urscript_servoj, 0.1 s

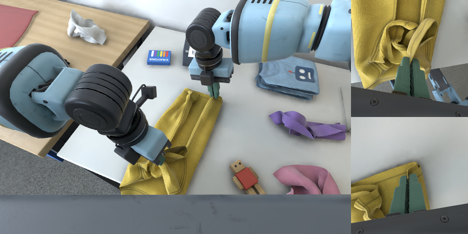R joints 124 15 -109 78 95 -90 86, 548 -125 823, -10 -28 -96, -40 -87 29, 2. L joints 111 33 -88 133 85 -75 65, 323 40 865, -10 -30 -95, -53 -79 31, 2. Torso joints 366. Base. Head 0 58. Camera 197 0 1252, 52 0 -85, 0 -100 0
servoj([2.1613, 0.2632, -1.9102, 1.3602, 1.6584, -1.5663, 1.5010]) # right
rq_move(249) # right
servoj([1.9304, 0.5821, -1.5331, 2.3133, 1.4910, -1.3066, 1.1426]) # left
rq_move(250) # left
set_torso([0.366])
set_base([0.000, 0.000, 0.0000])
set_head([-0.0015, 1.0195])

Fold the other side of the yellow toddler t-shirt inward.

servoj([2.1600, 0.2211, -1.9415, 1.3132, 1.6738, -1.5767, 1.4912]) # right
rq_move(255) # right
servoj([1.9028, 0.6346, -1.5617, 2.3096, 1.4684, -1.2514, 1.0475]) # left
rq_move(253) # left
set_base([0.000, 0.000, -0.0001])
